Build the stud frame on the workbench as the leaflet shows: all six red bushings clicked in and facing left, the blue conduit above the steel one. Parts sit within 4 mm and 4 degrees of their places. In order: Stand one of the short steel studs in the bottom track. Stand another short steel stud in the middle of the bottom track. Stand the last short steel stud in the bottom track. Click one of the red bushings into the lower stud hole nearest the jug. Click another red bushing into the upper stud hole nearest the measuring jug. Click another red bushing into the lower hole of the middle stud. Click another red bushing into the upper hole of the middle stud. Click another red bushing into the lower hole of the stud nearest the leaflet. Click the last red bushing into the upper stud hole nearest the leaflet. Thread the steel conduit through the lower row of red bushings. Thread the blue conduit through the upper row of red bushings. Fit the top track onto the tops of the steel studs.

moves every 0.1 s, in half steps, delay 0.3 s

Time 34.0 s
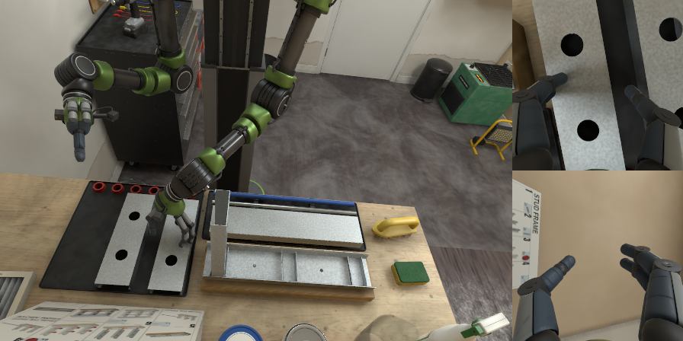C550 R421614362542473413516408536065t500458646i512541647m488541647e445651479 L455711359492590456405506530074t500537645i512457646m488434643e527642445

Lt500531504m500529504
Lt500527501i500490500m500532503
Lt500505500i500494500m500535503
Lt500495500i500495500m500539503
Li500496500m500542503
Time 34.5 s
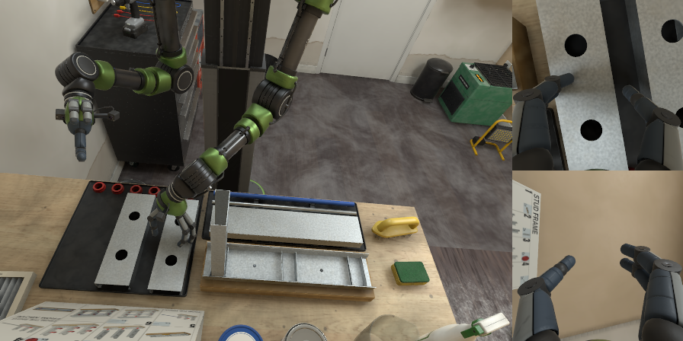C550 R422614362542473413516408536065t500458646i512541647m488541647e445651479 L455710359492590456405506529089t500553645i512457647m488436643e527643445

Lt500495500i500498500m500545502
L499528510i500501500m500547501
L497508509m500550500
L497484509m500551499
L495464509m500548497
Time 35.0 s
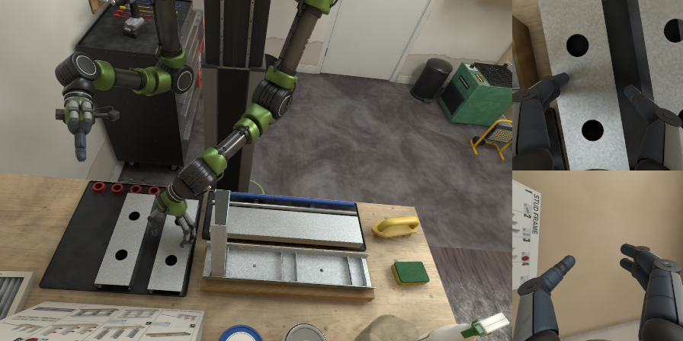C550 R422614362542473413516408536065t500458646i512541647m488541647e445651479 L456710359493590456405507529085t500548645i512452647m488439644e527643445

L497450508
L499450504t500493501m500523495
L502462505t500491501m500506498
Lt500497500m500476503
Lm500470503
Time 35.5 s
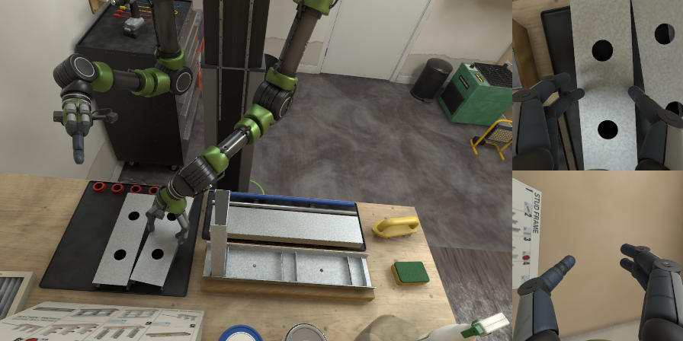C550 R421615361542473413516408536065t500458646i512541647m488541647e445652479 L455704359488591459405501531063t500549645i512453647m488485644e529644447

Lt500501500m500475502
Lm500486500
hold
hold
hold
